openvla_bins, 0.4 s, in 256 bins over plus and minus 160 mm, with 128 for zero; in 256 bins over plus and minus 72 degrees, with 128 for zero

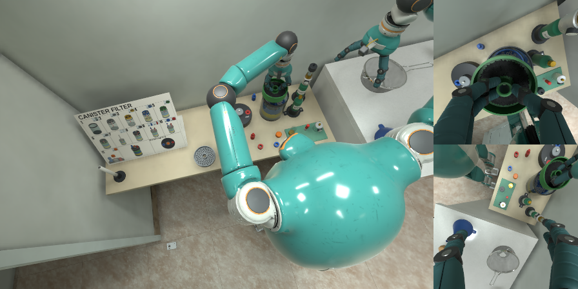R 464 -247 676, 7 37 93, -59 -73 34, 126, tips 0 -75 146, 12 74 147, -12 74 147. L 260 -251 908, 11 38 92, 96 18 -20, 16, tips 0 17 145, 12 -16 146, -12 -17 147. Base. Camera 988, -8 -37 -93

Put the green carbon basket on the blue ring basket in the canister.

128 128 128 128 128 128 255 128 128 128 128 128 128 128 128 128 140 129 147 128 127 129 3 128 128 128 128 128 128 128 128 128 128 128 128
